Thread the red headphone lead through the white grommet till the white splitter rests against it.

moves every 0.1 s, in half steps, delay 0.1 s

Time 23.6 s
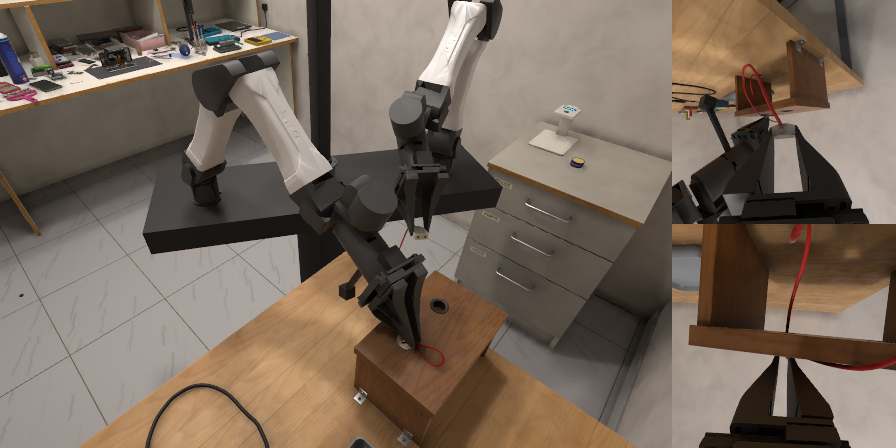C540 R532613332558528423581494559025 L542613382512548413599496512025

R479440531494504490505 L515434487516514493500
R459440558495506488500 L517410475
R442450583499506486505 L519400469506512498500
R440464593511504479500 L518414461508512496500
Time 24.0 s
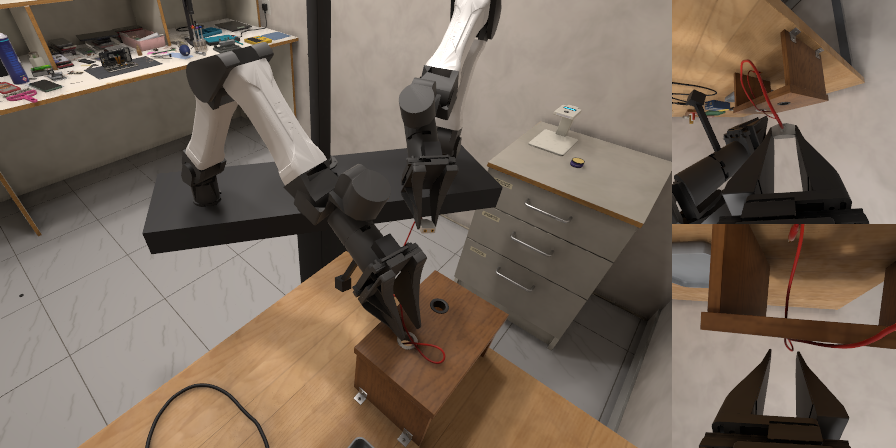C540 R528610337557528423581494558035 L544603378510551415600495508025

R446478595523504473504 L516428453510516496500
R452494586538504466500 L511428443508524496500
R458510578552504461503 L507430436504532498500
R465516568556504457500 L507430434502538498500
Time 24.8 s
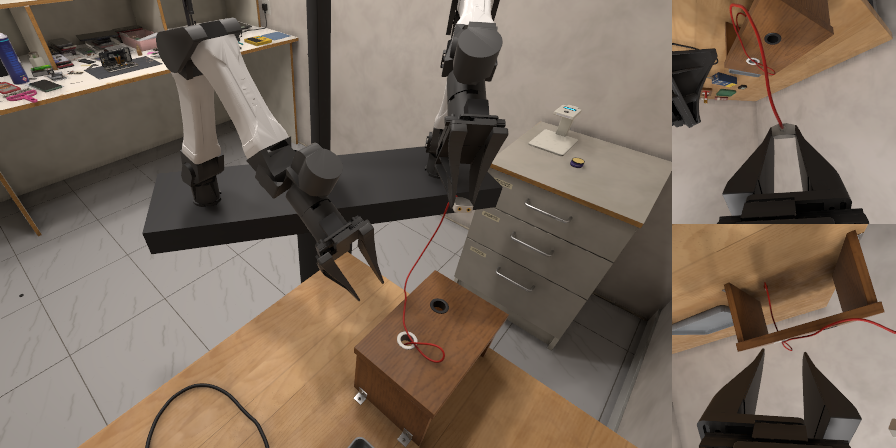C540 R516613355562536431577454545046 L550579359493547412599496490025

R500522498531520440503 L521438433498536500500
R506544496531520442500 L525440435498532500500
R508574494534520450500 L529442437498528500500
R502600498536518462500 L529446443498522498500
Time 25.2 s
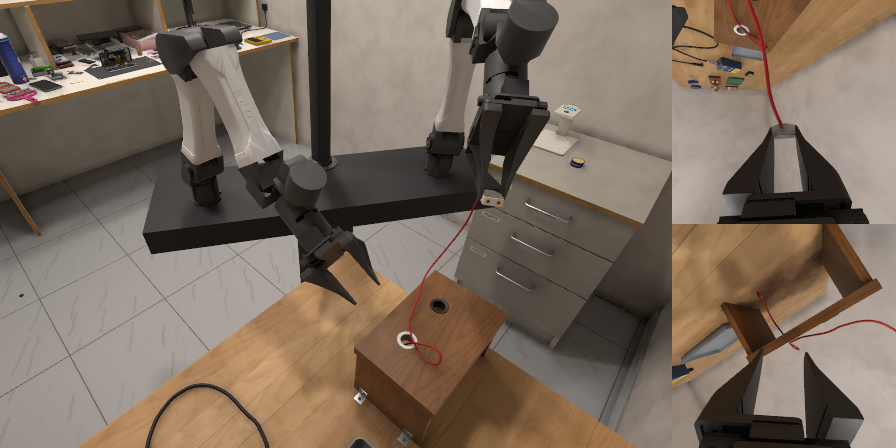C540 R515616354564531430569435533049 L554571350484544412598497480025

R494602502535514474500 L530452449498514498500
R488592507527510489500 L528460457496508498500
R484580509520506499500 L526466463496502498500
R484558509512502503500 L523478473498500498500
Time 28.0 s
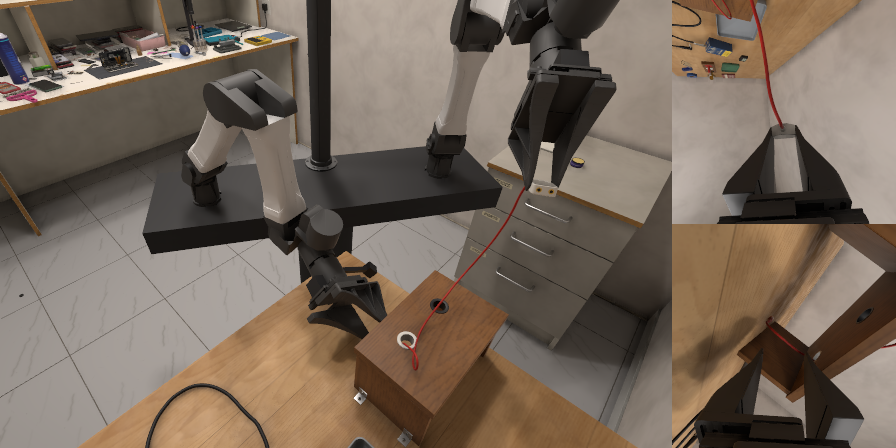C540 R522634348549521415546411505049 L561560340481539410597496477025

R523544477509494512500
R521532477504494508500
R513528477
R505526482502498506500
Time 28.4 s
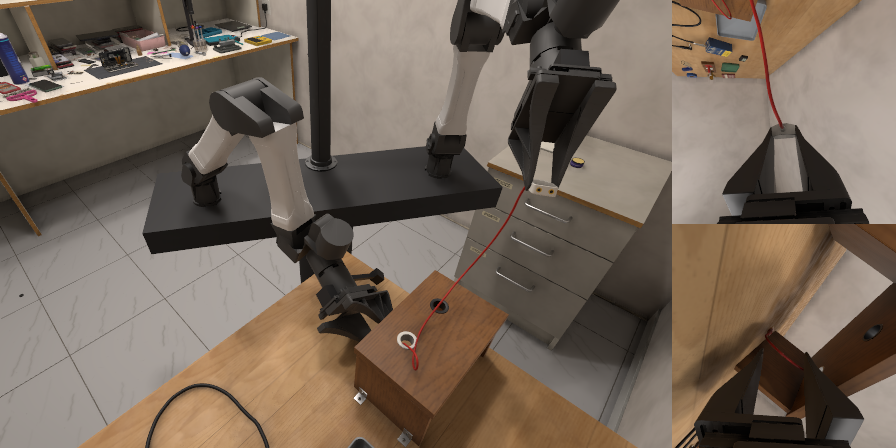C540 R526635345550522416547412505049 L561560340481539410597496477025

hold
hold
hold
R504522494502496506500
R510522490502492508500
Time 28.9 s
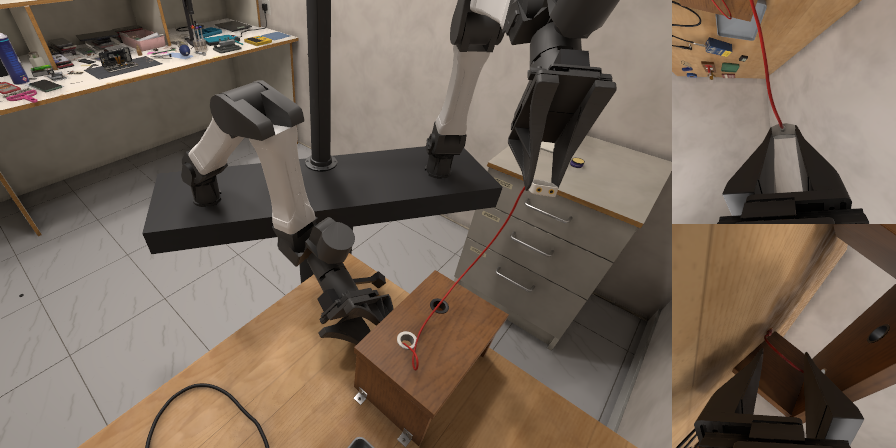C540 R526635343550522416547412505049 L561560340481539410597496477025

R509522484
R507526478502492508500
R505528476
R505528474504498506497
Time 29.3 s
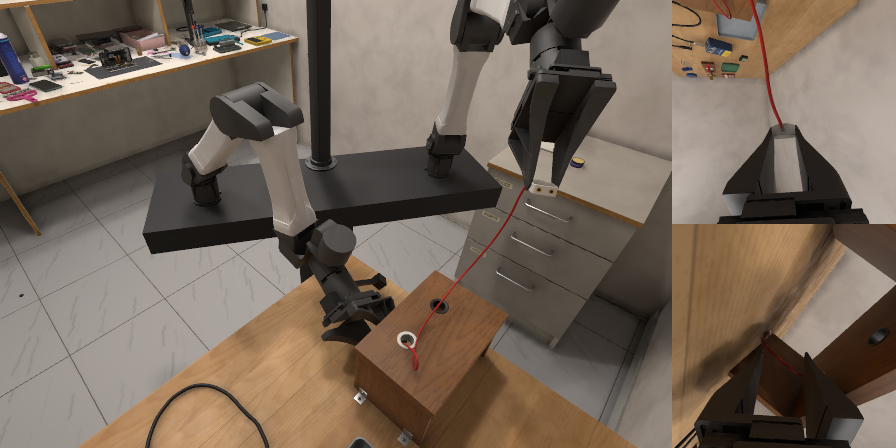C540 R527636342552523417548412506049 L561560340481539410597496477025

R505522474
R507518478
R507514478500500502500
R507510478
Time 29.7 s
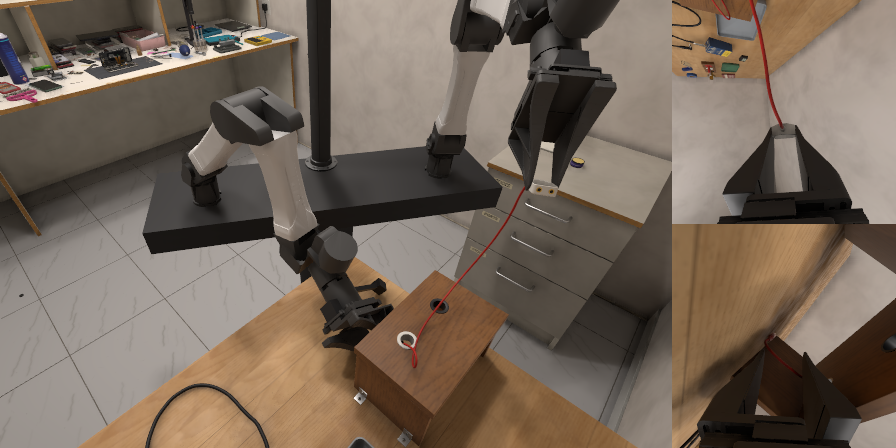C540 R527638340551524418549413505045 L561560340481539410597496477025

R507506478
hold
hold
hold
R509486482498498498497
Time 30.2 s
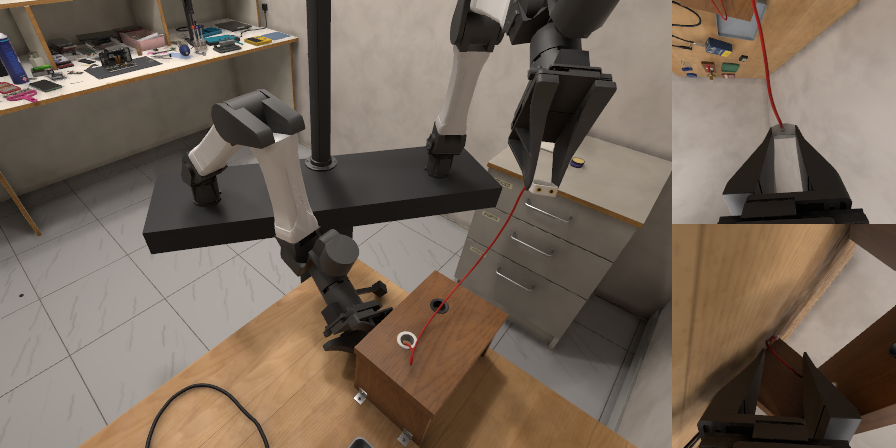C540 R527639339551525418550413505045 L561560340481539410597496477025

R511472479498498498495
R513460477496498498500
R513452477496498496497
R515446477494498494500
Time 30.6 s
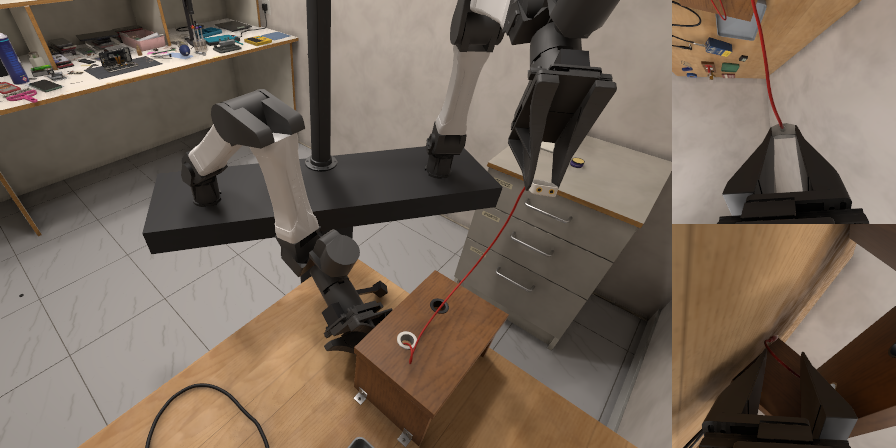C540 R528638339551525418550413504037 L561560340481539410597496477025

R513444477492498492500
hold
hold
R513442477492500492490
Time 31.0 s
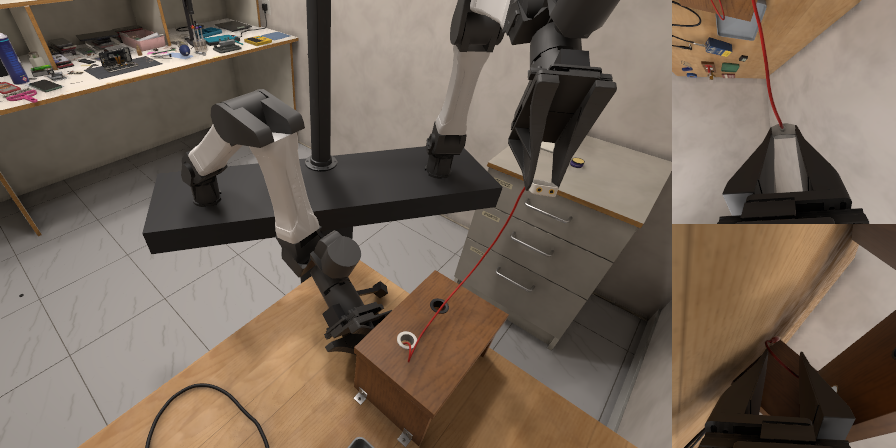C540 R528638338551526418550414504037 L561560340481539410597496477025

R513442477492500492490
R511446481492500492490
R509450484492500492490
R509452486492500494491
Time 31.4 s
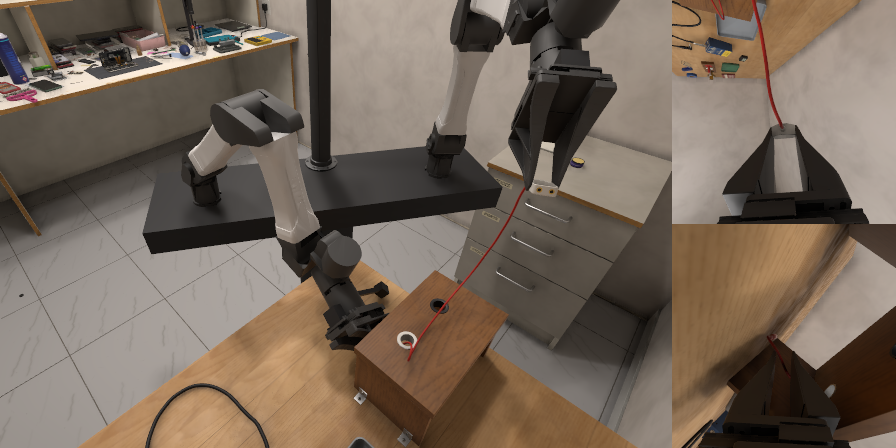C540 R528637337551525418550413504017 L561560340481539410597496477025

R507454486492500494491
R507454486492500494495
hold
hold
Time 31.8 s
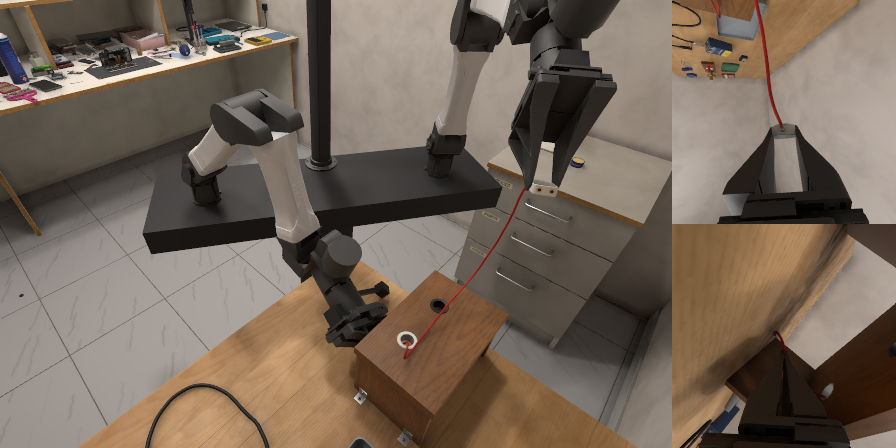C540 R529637337551525418550413505001 L561560340481539410597496477025

hold
hold
hold
hold
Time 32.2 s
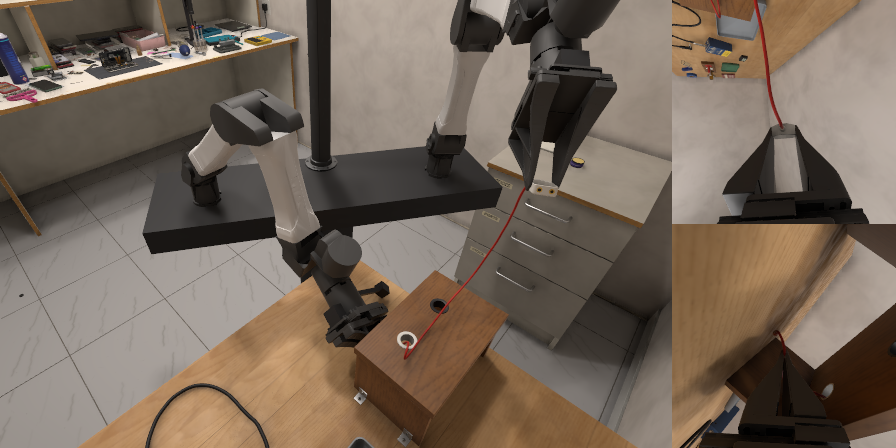C540 R529637337551525418550413505001 L561560340481539410597496477025

hold
hold
hold
hold
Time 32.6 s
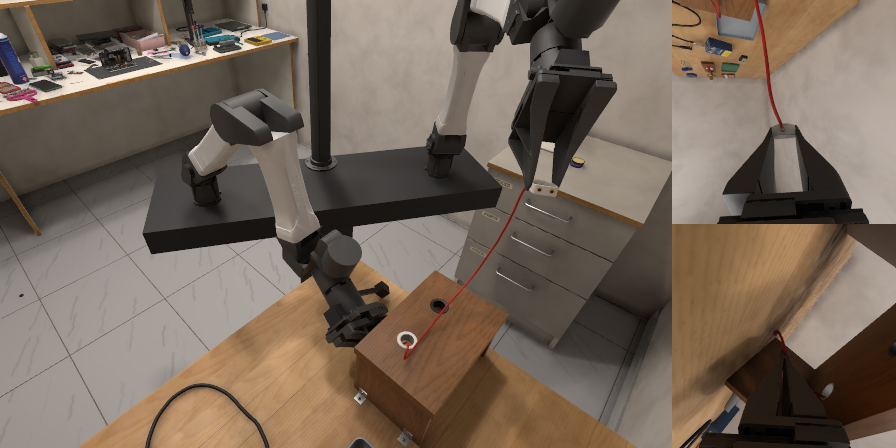C540 R529637337551525418549413505001 L561560340481539410597496477025

hold
hold
hold
hold
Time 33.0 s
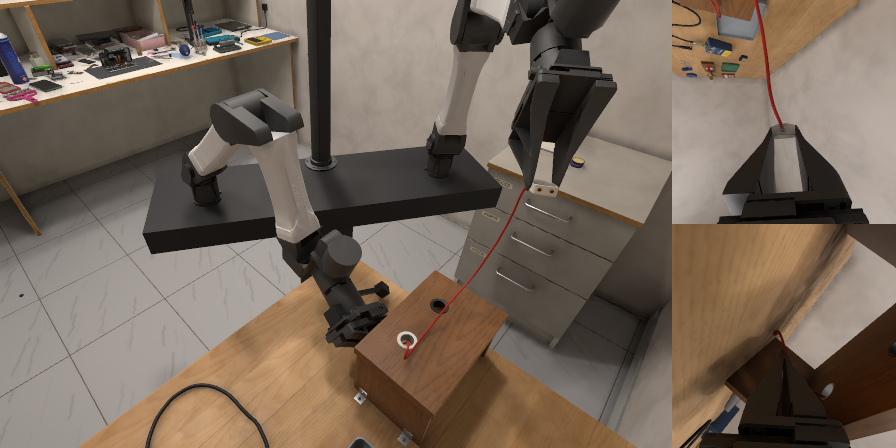C540 R529637337551525418549413505001 L561560340481539410597496477025

R496444500490500490500 L500526490506492500500
R483434515485498487500 L495548484512482499500
R467432532483494489500 L485570479518474499500
R452440548484488495500 L473588473524472499500
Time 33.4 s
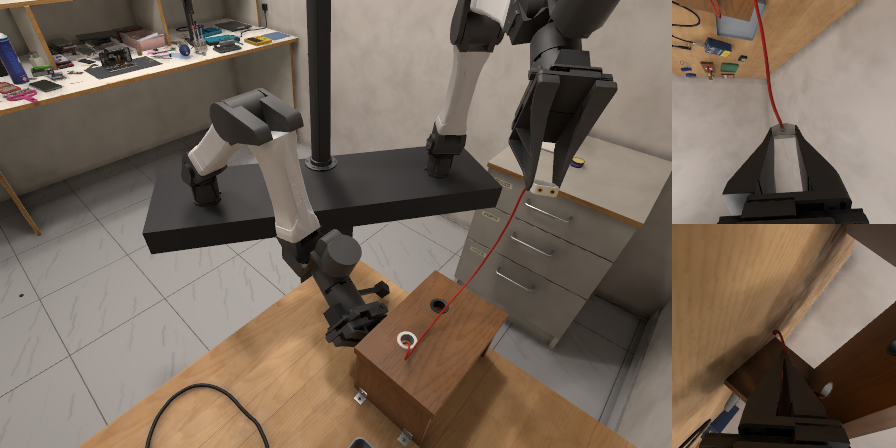C540 R528636338552524418549413505001 L561561339483540410598495479025

R443456561482476509500 L459602472528474499500
R429476571483464525500 L453606472528476499500
R402498579484452545500 L453604476530478499500
R376516584489444559500 L453598478528480499500
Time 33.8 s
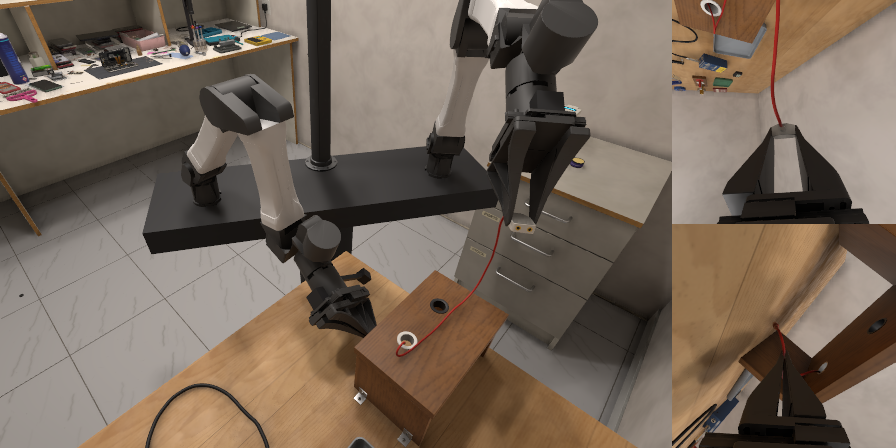C540 R518635348556525421553416511001 L554575336491551414599496487025

R358522583491440564500 L451596480528480499500
R348528581495440564500 L451600480528482499500
R342536586499442564500 L449604482528482499500
R336546594503442562500 L447604480528484497500
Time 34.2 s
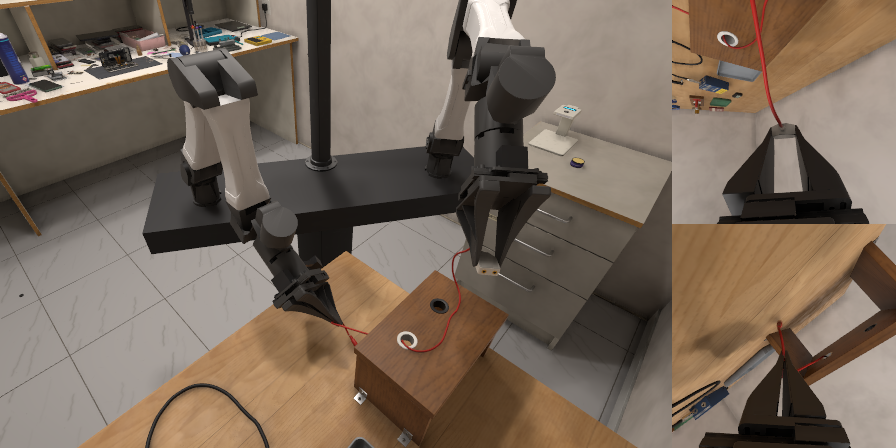C540 R499634355564536432568432528001 L547588333496561421600496492025

R335548602505442560500 L447600473522488497500
R341538604505440554500 L448590462516492499500
R348516593498440546500 L456582458508496500500
R358496581492440542500 L466574458500498502500
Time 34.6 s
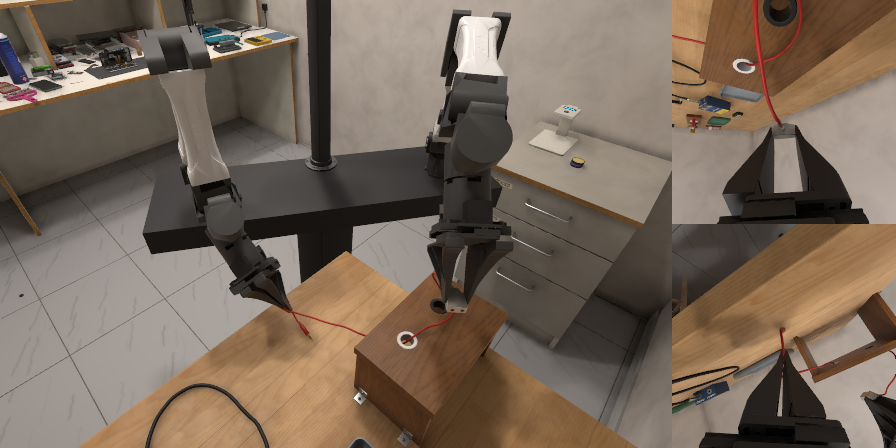C540 R475636363564551442577451541001 L539601329500568427600495495025

R361484571486442539500 L478566463
R365478566484444539500 L484556463494500502500
R369474558482448539500 L488552463
R374466544478452537500 L492558468496500500500
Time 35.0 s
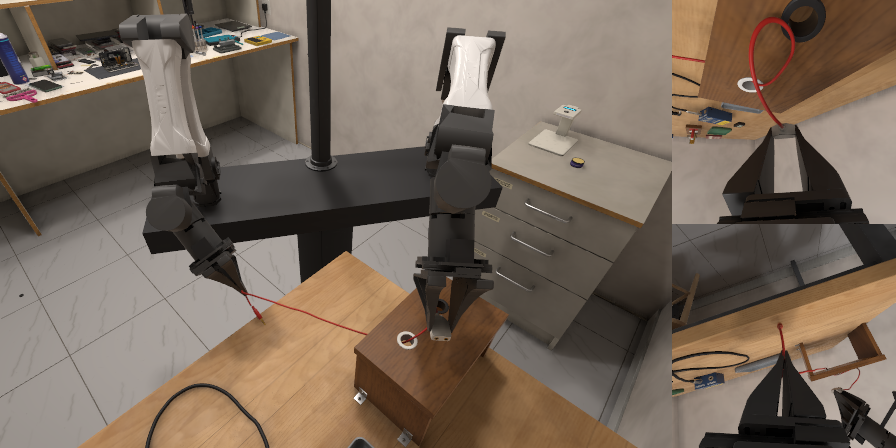C540 R453633367562559448576470558001 L536609325499569428600495494025

R377458522476462535500 L497564476500500500500
R382456506475476531500 L499568482504500500500
R395466487483494523500 L502564490506500498500
R413478474491510512500 L502560496508500498500
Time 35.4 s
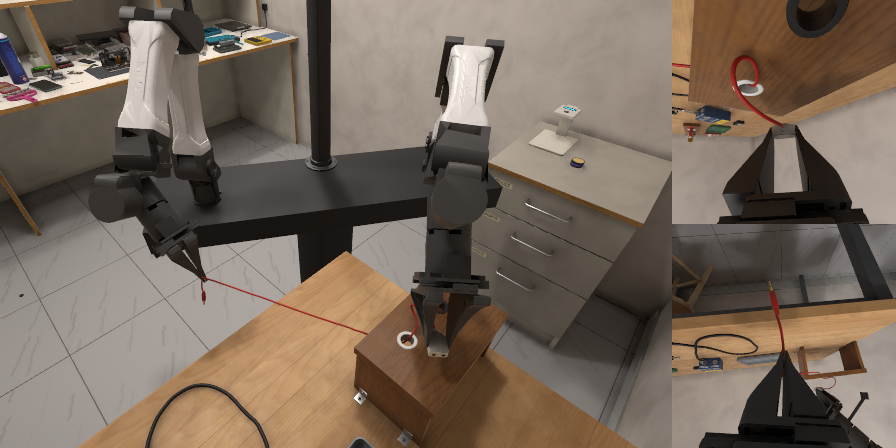C540 R434627368558563449572489568001 L536614322499568427600496495025

R441488475498514506500
R465494482
hold
hold
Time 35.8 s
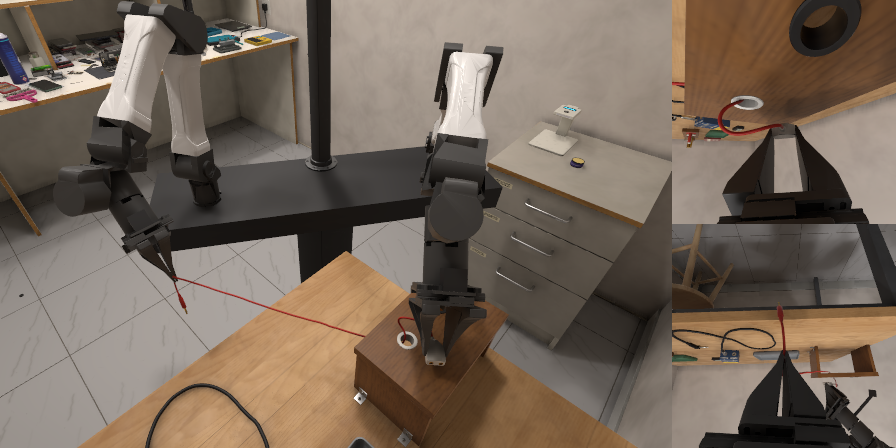C540 R426626366553564444576494565001 L536617322499569428600495495025

R490498494
hold
hold
hold
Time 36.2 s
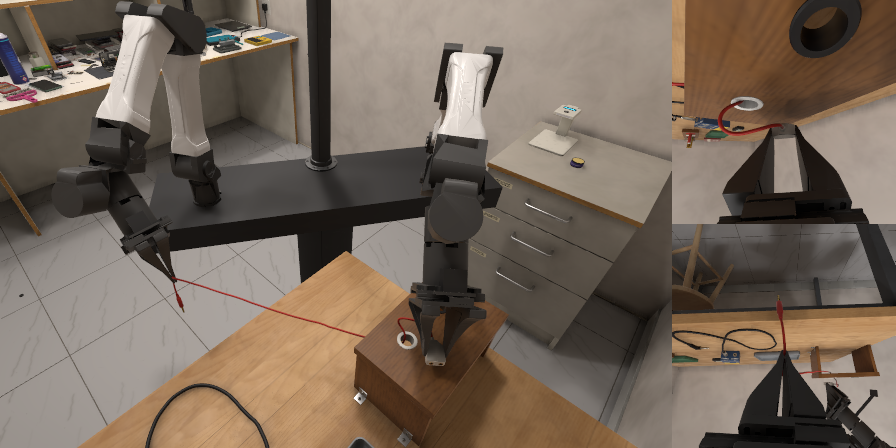C540 R426626366553564444576494565001 L536617322499569428600495495025

hold
hold
hold
hold
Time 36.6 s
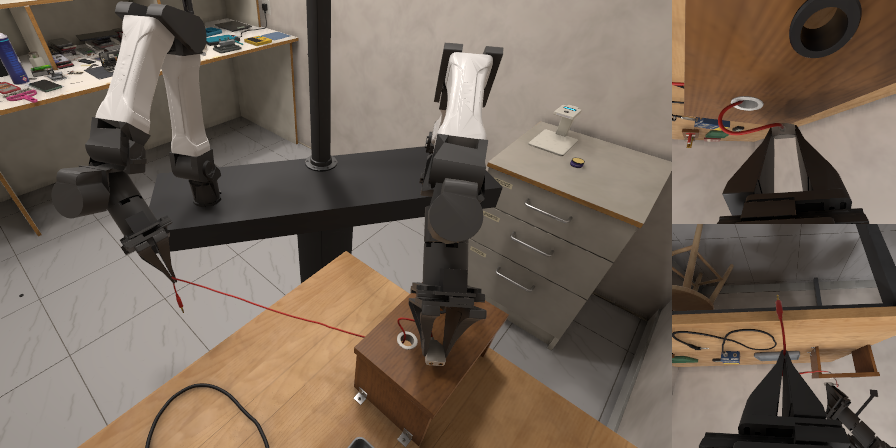C540 R426626366553564444576493565001 L536617322499569428600495495025

R492496498500498498500 L496534494502504500500
R492494502500494498500 L494538492500508500500
R488492505 L492546492502510500500
R484490505 L494556496
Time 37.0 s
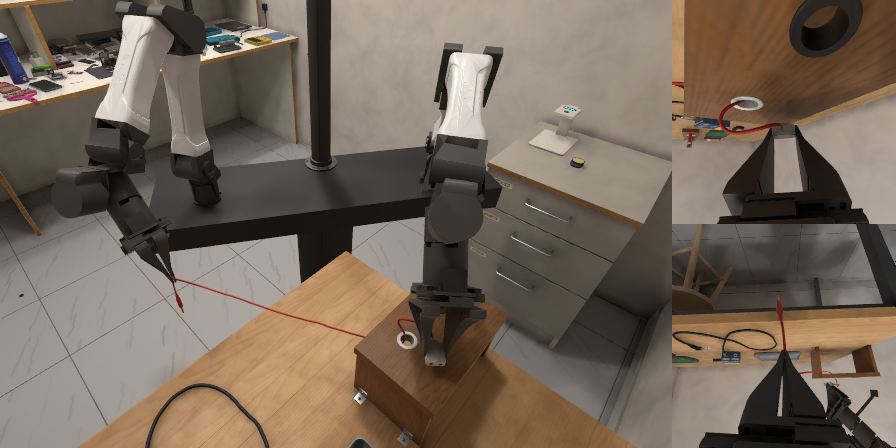C540 R425626366553564445576493565001 L535617321499569427600496494025

R482490499500496498500 L498564504508508498500
R480490495500500498500 L502568510510506498500
R484492493500502498500
hold
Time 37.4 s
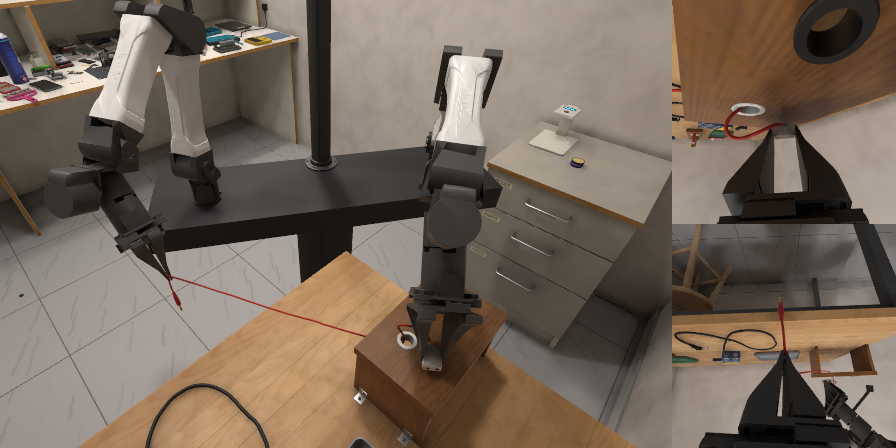C540 R423626366553564445576493565001 L535620321497569428600496492025

L504542504
L504538502506502498500
hold
hold
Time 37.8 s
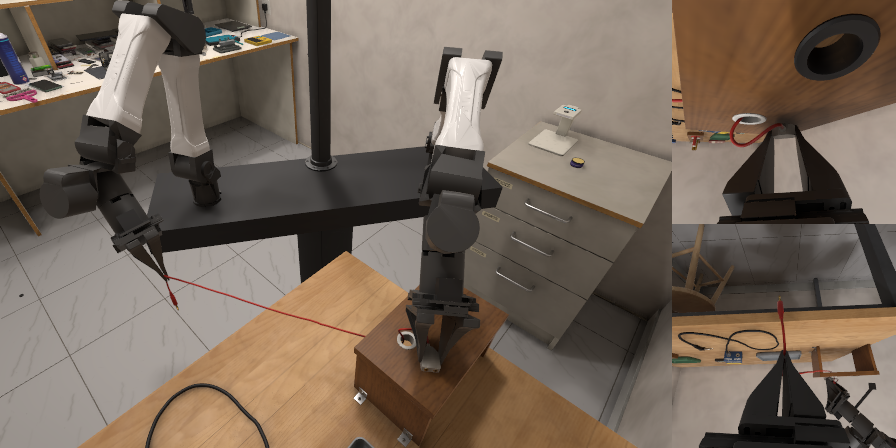C540 R422625366553564445576493565001 L535621322497569428600496492025

hold
R496494496500498498500 L506538504506502498490
L508540506508502496510
R494494498500496498500 L512544509512502493500
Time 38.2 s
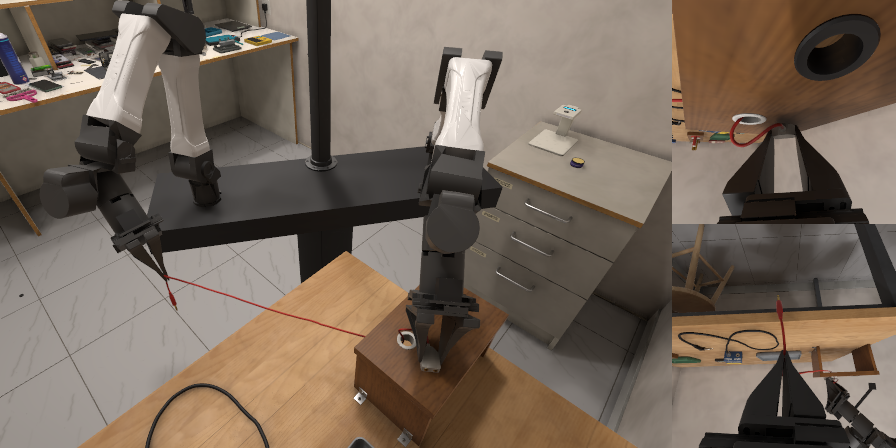C540 R422625366553564445576493565001 L535621322497569428600496492025

R490494498 L515540515514500493519
R490494500500496498500 L517500519
R488494505500494498500 L515454523510500494523
R486494509498490498500 L517422525506500494500
